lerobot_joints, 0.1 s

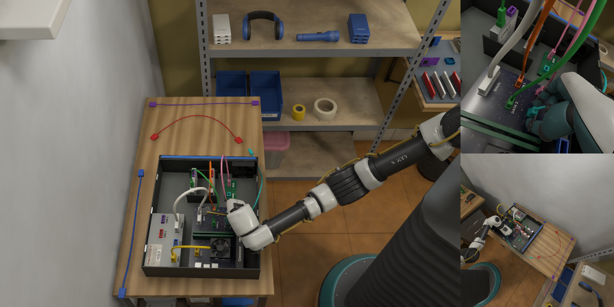R joints 27 27 51 -7 -91 130, 407 -576 42, 20 -8 -98, -77 -63 -11, 10, tips 15 29 125, 15 65 126, 6 43 75, -10 41 64, -22 39 58. Torso joints 445. Base. Camera 808 -155 1215, -42 -42 -81, -71 70 0
{"j1.pos": 26.7, "j2.pos": 26.7, "j3.pos": 50.5, "j4.pos": -7.2, "j5.pos": -90.9, "j6.pos": 130.4, "grip.pos": 11, "thumb_x.pos": 15.3, "thumb_y.pos": 28.8, "thumb_z.pos": 124.8, "index_x.pos": 15.4, "index_y.pos": 65.2, "index_z.pos": 125.7, "middle_x.pos": 6.0, "middle_y.pos": 43.3, "middle_z.pos": 74.8, "ring_x.pos": -10.0, "ring_y.pos": 40.7, "ring_z.pos": 64.0, "little_x.pos": -21.8, "little_y.pos": 39.3, "little_z.pos": 58.0, "t1.pos": 445.4, "forward.pos": 0.0, "left.pos": 0.0, "turn_left.pos": 0.0}

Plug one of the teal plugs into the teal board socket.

{"j1.pos": 26.0, "j2.pos": 27.3, "j3.pos": 53.4, "j4.pos": -6.5, "j5.pos": -93.1, "j6.pos": 130.1, "grip.pos": 10, "thumb_x.pos": 15.3, "thumb_y.pos": 29.9, "thumb_z.pos": 124.7, "index_x.pos": 15.2, "index_y.pos": 63.8, "index_z.pos": 125.6, "middle_x.pos": 6.2, "middle_y.pos": 43.9, "middle_z.pos": 77.1, "ring_x.pos": -10.0, "ring_y.pos": 40.7, "ring_z.pos": 67.0, "little_x.pos": -21.4, "little_y.pos": 39.4, "little_z.pos": 58.6, "t1.pos": 445.4, "forward.pos": -0.2, "left.pos": -0.1, "turn_left.pos": 0.0}
